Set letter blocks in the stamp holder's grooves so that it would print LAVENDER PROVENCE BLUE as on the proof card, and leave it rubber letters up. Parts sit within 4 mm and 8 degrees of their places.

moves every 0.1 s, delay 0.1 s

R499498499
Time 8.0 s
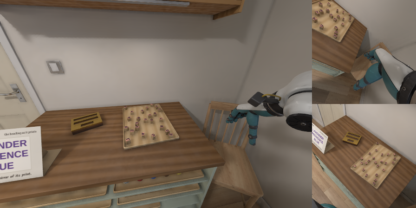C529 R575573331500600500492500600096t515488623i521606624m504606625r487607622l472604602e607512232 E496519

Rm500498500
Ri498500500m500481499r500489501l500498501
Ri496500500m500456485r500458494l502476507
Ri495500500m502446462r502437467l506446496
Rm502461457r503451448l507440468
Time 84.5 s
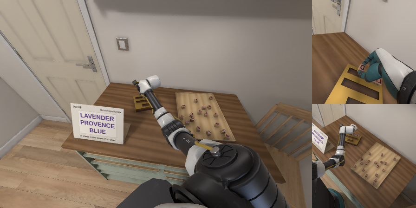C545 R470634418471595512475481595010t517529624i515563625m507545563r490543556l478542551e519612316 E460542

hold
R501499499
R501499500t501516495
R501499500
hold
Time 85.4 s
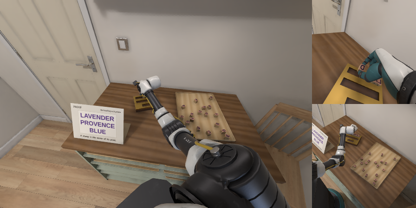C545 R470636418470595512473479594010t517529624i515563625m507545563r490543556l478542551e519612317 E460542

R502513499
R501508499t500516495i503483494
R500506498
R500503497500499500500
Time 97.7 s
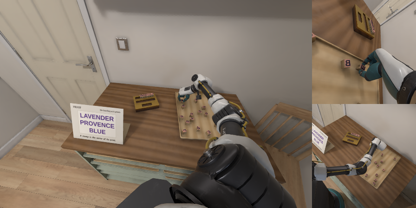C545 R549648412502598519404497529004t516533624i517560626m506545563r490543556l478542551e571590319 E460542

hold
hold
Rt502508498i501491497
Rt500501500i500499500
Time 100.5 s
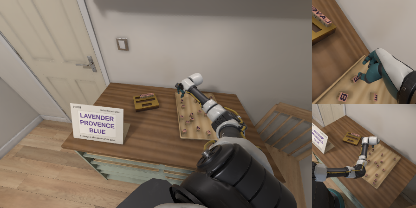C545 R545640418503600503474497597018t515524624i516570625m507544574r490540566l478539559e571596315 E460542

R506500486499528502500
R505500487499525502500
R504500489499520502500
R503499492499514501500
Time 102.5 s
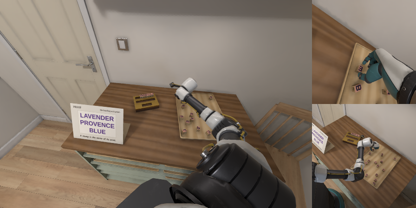C545 R549646411500600500526500597018t515524624i516570625m507544574r490540566l478539559e571602310 E460542

R500507499i500491500
R499503499t500505500i500496500
Rt500504500i500496500
Rt500504499i500497499
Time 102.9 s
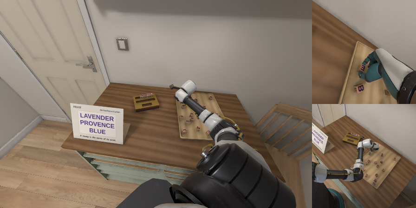C545 R549648411500600500526500597012t515528624i515565625m507544574r490540566l478539559e570604310 E460542

Rt501509497i501490497m500500498r500500497l500501498
Rt501515495i502484495m500500497l501500497
Rt501516495m500500497r500500497l501501497
Ri503484495m500500497r500500497l501501498
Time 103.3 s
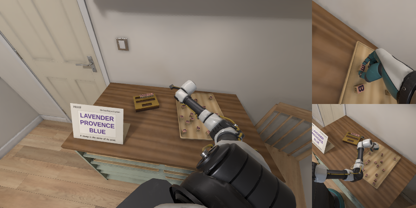C545 R549648411500600500526500597009t515530624i515563625m507544572r490540564l479539557e570604310 E460542

Rm500500497r500500497l501500498
R500494499m500500497r500500497l500500498
R500486499m500500497r500500497l500500498
R498475499
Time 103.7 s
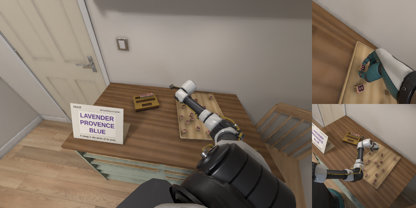C545 R549648411500600500526500597009t515530624i516563625m507544568r490540560l479540554e570603310 E460542

R496466499m500500497r500501498l500501498
R489465499501498500500
R479470500501496500500t503516496m500500497r500501498l500501498
R466479500502494500500
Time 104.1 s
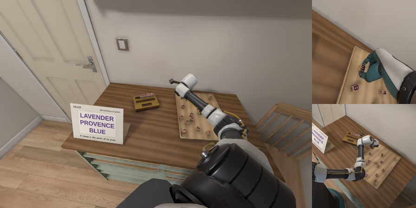C545 R547637412500600501524499597009t515530624i516563625m507544565r490541558l479541552e573599312 E460542

R455487501503492500500
R446492502504490499500m500501499r499501499
R442494502504490499500
R441494502504490499500
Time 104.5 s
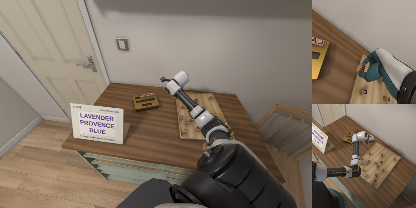C545 R530632413500600505513495599009t516529624i516563625m507545563r490542556l478541551e561605314 E460542

R440495502504489500500
R441497502505489500500
R441499502505489500500
R440500501505489500500
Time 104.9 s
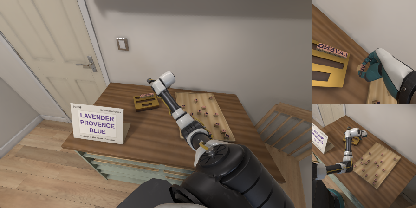C545 R507631414500599511499489599010t516529624i516563625m507545562r490542556l478541551e541613315 E460542

R441500502505489501500
R442502501504490501500
R443503501504490501500
R448503501504491501500
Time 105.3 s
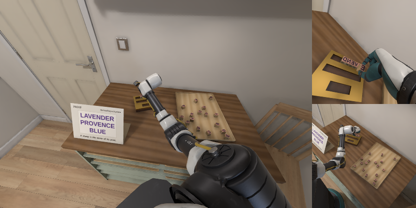C545 R485632415497599515485484598010t516529624i516563625m507545562r490542556l478541551e522615315 E460542

R454502501504491501500
R465501501503493501500
R475501500503495501500
R486500499
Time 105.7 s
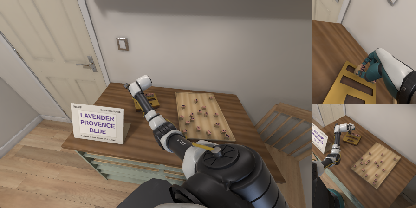C545 R467634417494598520475480595010t516529624i516563625m507545562r490542556l478541551e508612314 E460542

R494499498
R498497499
hold
Rt501516495r500501500
hold
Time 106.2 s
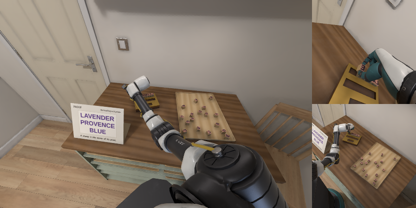C545 R466634417494598520474479594010t516530624i516563625m507545562r490542556l478541551e507612313 E460542

hold
hold
R501498498
hold
hold
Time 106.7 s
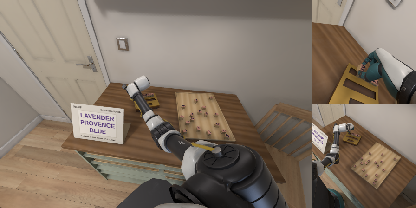C545 R466634417494598520474479594009t516530624i516563625m507545562r490542556l478541551e507612313 E460542

hold
R500506499501500500500
R500513499503501500500
R501518499
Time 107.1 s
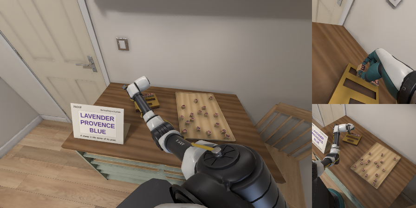C545 R466637417494597522475477594009t516530624i516563625m507545562r490542556l478541551e507613312 E460542

R501514499
R501509499
R501505498
R501502497500500499500
